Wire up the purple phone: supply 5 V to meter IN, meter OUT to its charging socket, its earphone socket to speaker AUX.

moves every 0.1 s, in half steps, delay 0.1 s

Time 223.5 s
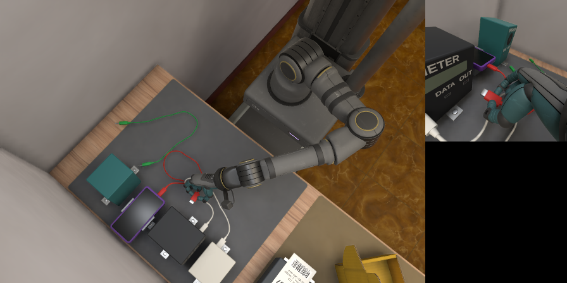C573 R489778291471585457417500556006t515525590i515550592m506538552e598733327

Rt501510495i501490494
Rt501507497i501493497
hold
hold
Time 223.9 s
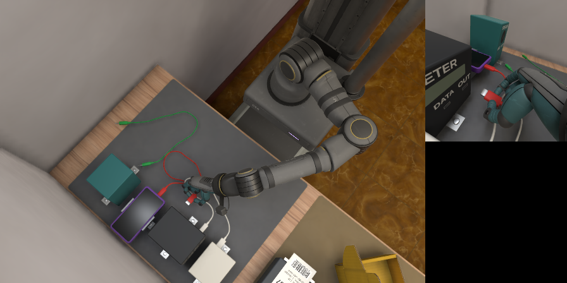C573 R487779290465585459424500564006t515525590i515549592m506538552e597738326

Ri501493496
hold
hold
R491502493505498490500
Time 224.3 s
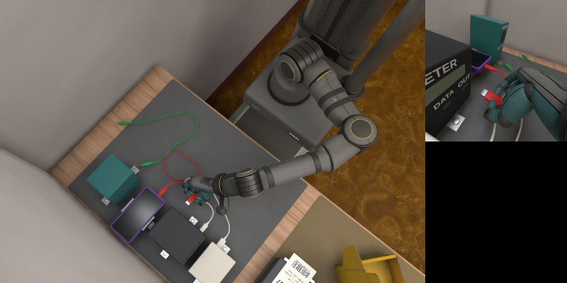C573 R487779290466585459424500564006t515525591i515550592m506538552e597738326

R483502483508498482500
R476504475513496478500
R473502474511496479500
R476502477
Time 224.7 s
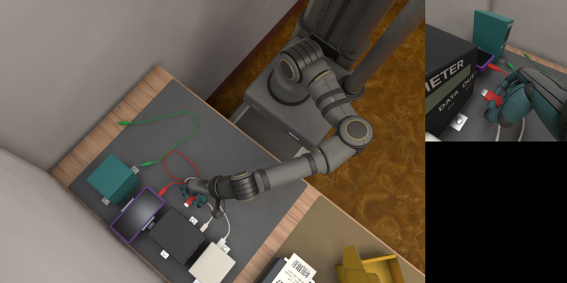C573 R486779289470587461423502564006t515525591i515549592m506538552e592736324

R480500482504498492500
hold
hold
hold
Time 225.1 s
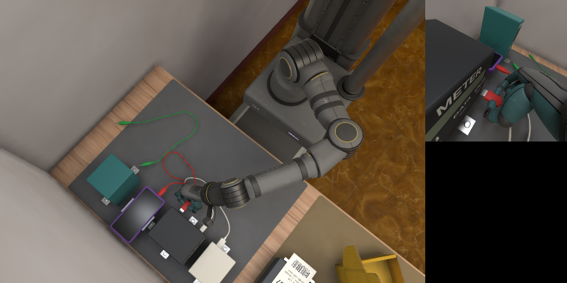C573 R483780285478591465422505563006t515525591i515549592m506538552e586734322

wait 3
R497500499
R497500497
R494500496
R493500494
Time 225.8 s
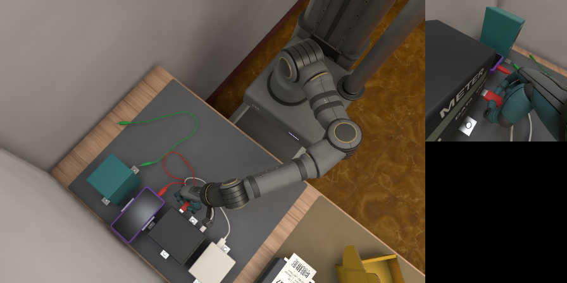C573 R483780285478591465422505563006t515525591i515549592m506538552e585734321

R493498494
R493498494
hold
hold
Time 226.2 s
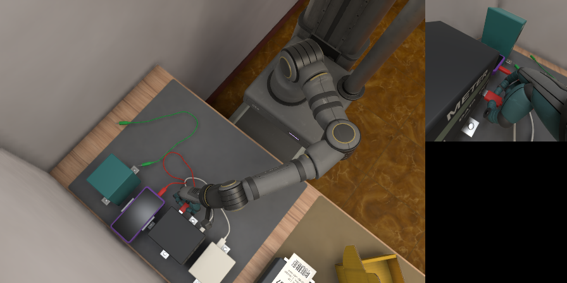C573 R482780284478591465422505563006t515525591i515550592m506538552e584734321

Rt501509496i502491495
Rt501511495i502490494
Rt501512494i502488493
Rt502514493i503487492
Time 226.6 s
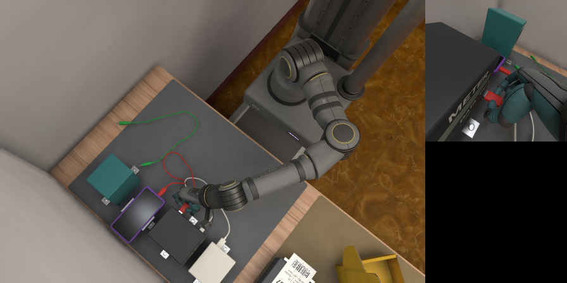C573 R482780283478591465422505563006t515525590i515550592m506538552e584734321

R497500497500502500500t503518490i503482488
R497500493498506501500t504519489i500481485
R493500492498512501500t504517491i503483489
R492500490496514501500
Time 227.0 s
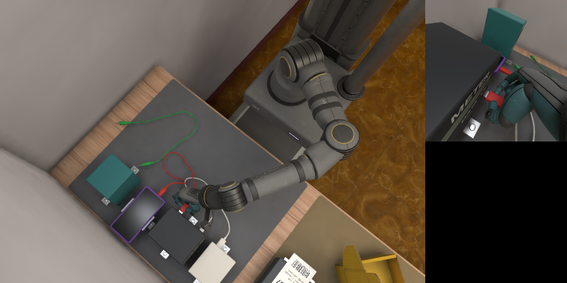C573 R482780283478591465423505563005t513526590i515550592m506538552e583735321

R490500489496512501500t505519490i504482488
R489500487497510503500t505520488i505480486
R488500485497508503500
R487500483497508503500
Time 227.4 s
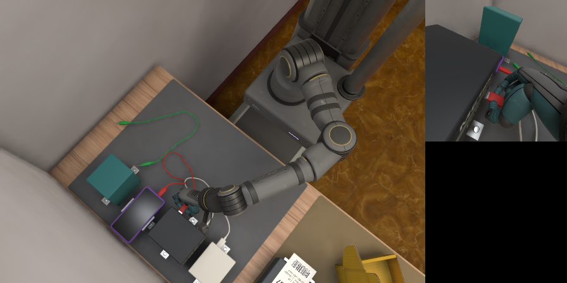C573 R481780282474590465428506569005t513526590i515550592m506538552e582736320

R488498485497506503500
hold
hold
hold
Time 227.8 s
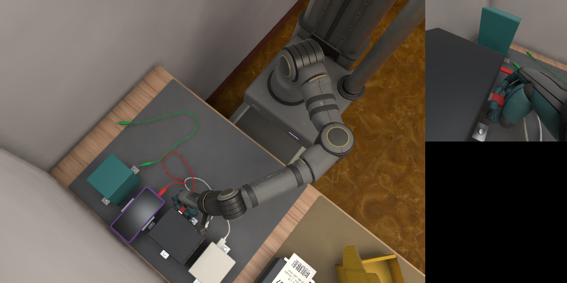C573 R480780281472589465430506571005t512527590i515550592m506538552e581738320

hold
R493498494507494497500t503511495i502489494
R495498498514488497500t501500500i500499500
R497498499518484496500t500499500i500501500
R501500502518484496500t500498500i500501500
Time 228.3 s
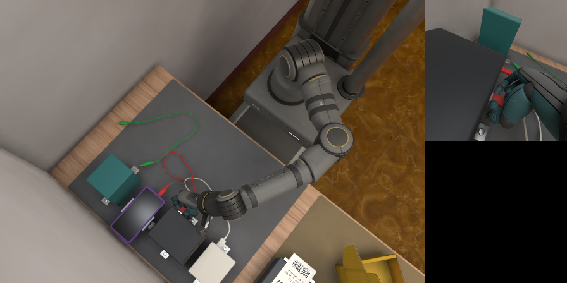C573 R480780281472590466429505571005t512527590i515550593m506538552e580737320

R505502509515488494500t500497500i500501499e500498500
R510502515512494493500t500497500i500502499e504502500
R515500522510498492500t500495500i499505499m500499504
R518500525508500493500t501498500m500498506
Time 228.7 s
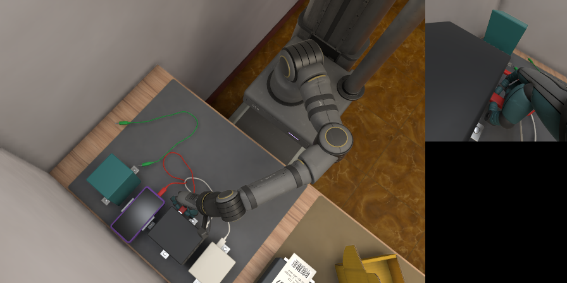C573 R481780282477594473424500565009t512524590i515553592m506538552e580737320

R518500525508500493500t502500500m500498506
R517500523508500493500i500500499m500500505
R513500517i500499500m499500504
Ri500499500
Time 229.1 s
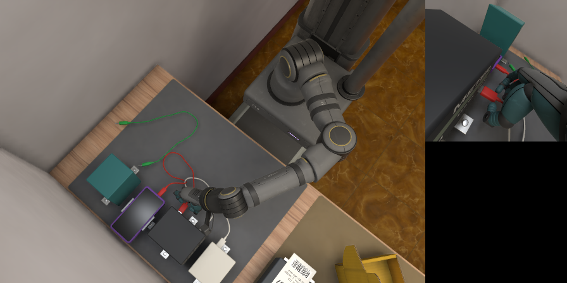C573 R484780285481596477424500565012t513522590i514557592m506536559e582736320

Rt501500501m500500502
hold
hold
R497504503t500505500i500495500
R496508506i501495500
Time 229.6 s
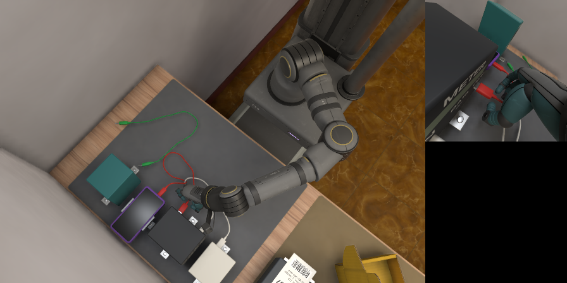C573 R485780287482596479424500565012t515522591i514556592m505536562e583736321

Ri501495500
Ri501495500
R497502503t500501500i500495500
Rt500501500
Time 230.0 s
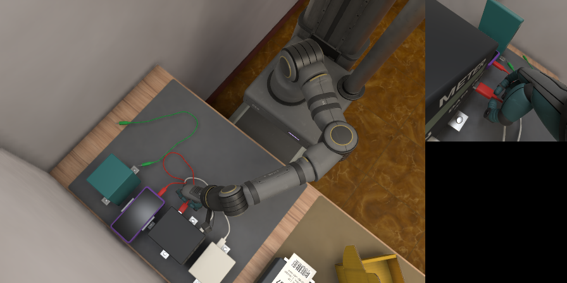C573 R485781287482596479424500565005t514527591i515551592m506536562e583736321

R497500499498504501500t500502500
R496498495497508503500t500504500
R495498491495510504500t500500499
R495498491496512506500t501503498i501496498m500500499
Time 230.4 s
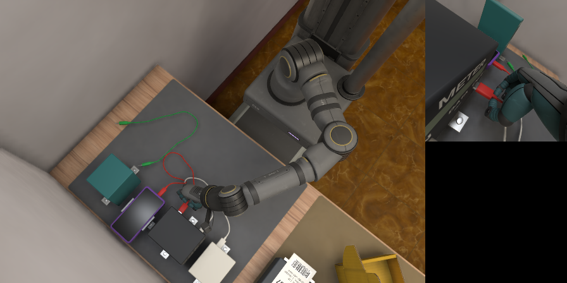C573 R484782287482596478425500566000t514529591i515547592m506536562e583736320

R494498489494510507500t502506497i502492496m500500497
R493498488494510507500t502507496i502491495
R493498486493506505500t502507497m500500497
R492498484493506505500i501492496m500500497
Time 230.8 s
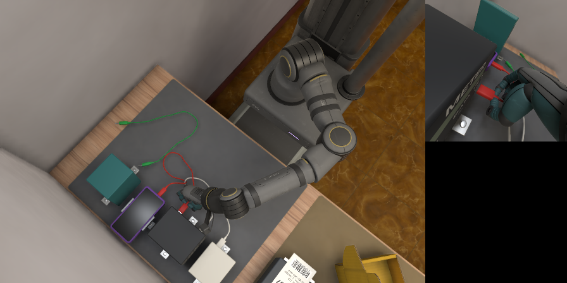C573 R484781286478595477429500570000t514531589i516545591m506536560e582738320

R493500486t502505499i500493497
Ri499494497m500500497
Rt500504499i498496498
Rt502502499i500496498m500500497
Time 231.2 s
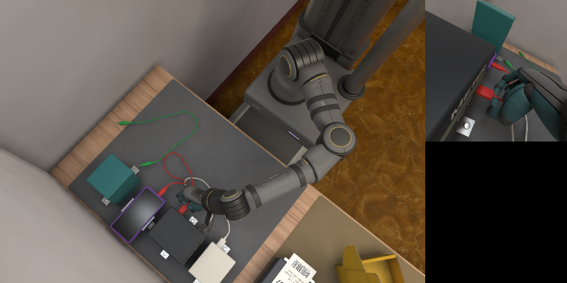C573 R484781286474593475431501573000t514531589i518544591m506536557e582739320

Rt502501500i500497499m500501498
Rt502500500m500501500
R496500495500494500500i500498500m500500502
R498500501500488500500t502499501m500500503
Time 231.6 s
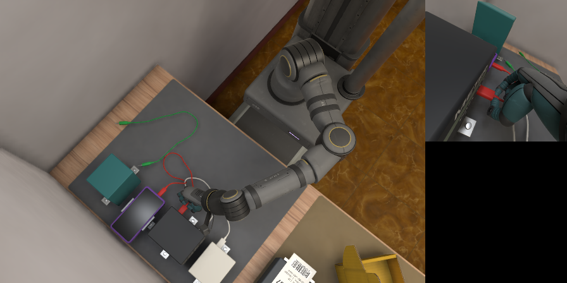C573 R483781285474593475431501573000t513531589i516545591m506537554e582739320

R500500504502486499500m500500503
Rm500500503
R498500501502494499500m500500503
hold
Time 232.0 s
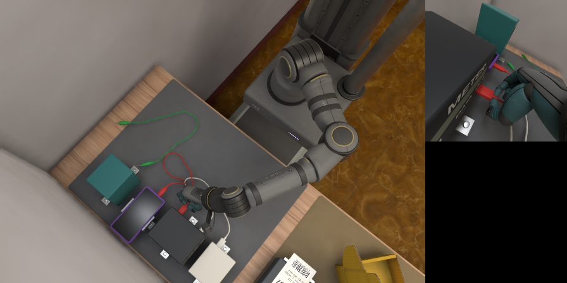C573 R484781285476593474427500568000t514530590i516545592m506537558e584738321

Rm500500502
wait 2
Rt501498500i500502500
Rt500494501i499508500m499500502
Rt500492500i498512499
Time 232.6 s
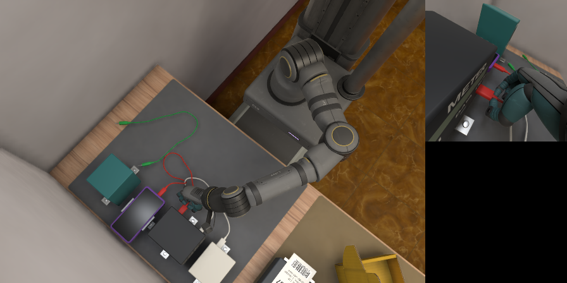C573 R484781285476593474427500568000t514529590i516546592m506537560e584737321

Rt500492501i499511500
R499500503t500496500i499507500m500500501
Ri500502500
hold
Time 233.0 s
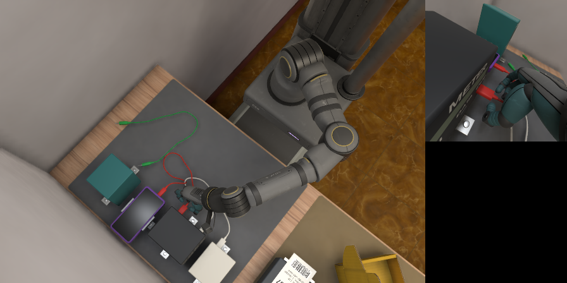C573 R484781285476594474427500568014t514521591i514558592m505537562e584737321

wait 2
R501490504
R503480509
R508466521498502501500
R504458535498508501500t500501500
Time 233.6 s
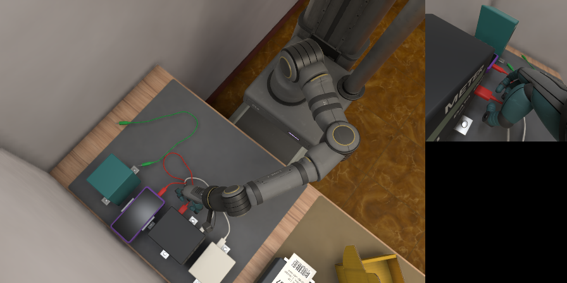C573 R484779286476593474427500568013t514521591i514558592m505537562e584737321

R488456554495518504500t500503499i500497499m500500499e508492504
R466460568494530507500t500501500i500498500m501500500
R441472582493540509500t500503499i500497499m500500499
R426486587492546512500t500499500i500500501m500500501
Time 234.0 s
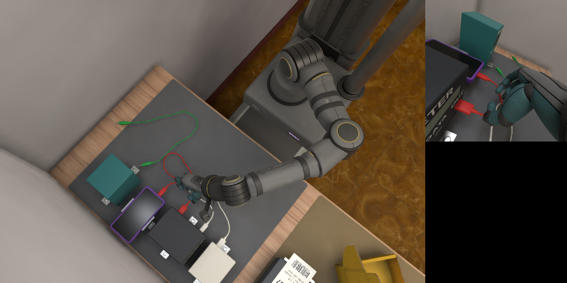C573 R483773293472592474432500573011t514523590i514556591m505537562e586735322

R418506588492550514500
R416524589493552515500t500499500i500501500e432540483
R417544586495550515500e426550485
R421558581495546515500e429554488
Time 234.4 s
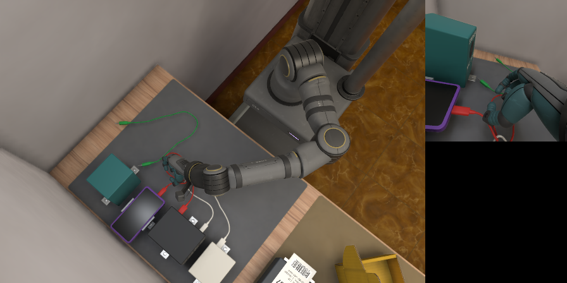C573 R471773306460589479453500588011t514522590i514556592m505537563e578738319

R434564569496540512500e438552495
R448560556497532510500
R466542536
hold
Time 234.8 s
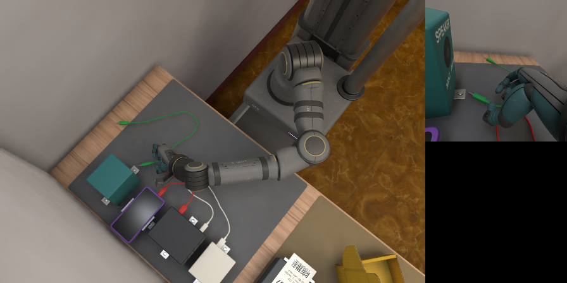C573 R458783319449585488477500597011t514523590i514556591m505537563e568746318

R494510507
hold
hold
hold
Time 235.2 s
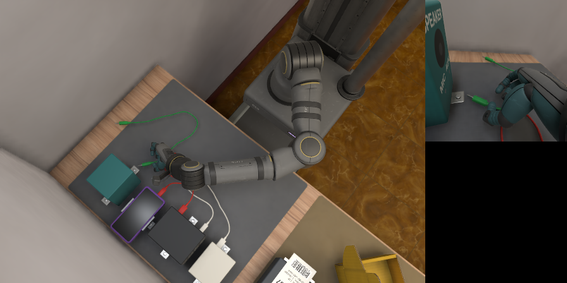C573 R457785320448585489479500598011t514523590i514556591m505537563e565748318

R487504499
R475512495498498501500
R467520493498496501500
R469524492
R479522495500496500500
